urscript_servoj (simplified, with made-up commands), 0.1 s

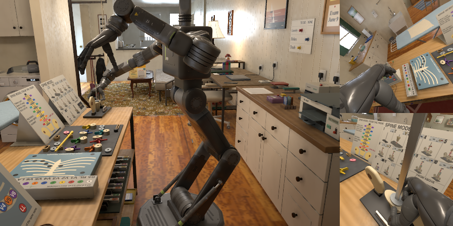R joints 33 67 -53 35 143 -58 -53, 382 -605 846, 1 48 -88, 100 -4 0, 26, tips 17 18 106, 16 75 108, 6 44 69, -10 41 61, -21 40 55. L joints 72 69 -45 112 72 -91 35, 422 351 1181, -1 2 -100, -100 0 1, 96, tips 15 12 123, 21 -106 124, 4 -106 125, -13 -107 122, -28 -104 102. Torso joints 366. Base. Camera 503 1370 1297, -30 -91 -27, -95 32 -2
right: servoj([0.5736, 1.1667, -0.9178, 0.6181, 2.4947, -1.0160, -0.9181])
right: rq_move(185)
right: set_thumb([0.017, 0.018, 0.106])
right: set_index([0.016, 0.075, 0.108])
right: set_middle([0.006, 0.044, 0.069])
right: set_ring([-0.010, 0.041, 0.061])
right: set_little([-0.021, 0.040, 0.055])
left: servoj([1.2613, 1.2108, -0.7877, 1.9588, 1.2499, -1.5829, 0.6156])
left: rq_move(0)
left: set_thumb([0.015, 0.012, 0.123])
left: set_index([0.021, -0.106, 0.124])
left: set_middle([0.004, -0.106, 0.125])
left: set_ring([-0.013, -0.107, 0.122])
left: set_little([-0.028, -0.104, 0.102])
set_torso([0.366])
set_base([0.000, 0.000, 0.0000])

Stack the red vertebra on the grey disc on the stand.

right: servoj([0.5648, 1.1702, -0.8980, 0.6284, 2.4802, -1.0168, -0.9084])
right: rq_move(184)
right: set_index([0.016, 0.076, 0.108])
right: set_middle([0.006, 0.043, 0.074])
right: set_ring([-0.010, 0.041, 0.063])
right: set_little([-0.021, 0.040, 0.057])
set_base([0.000, 0.000, -0.0004])
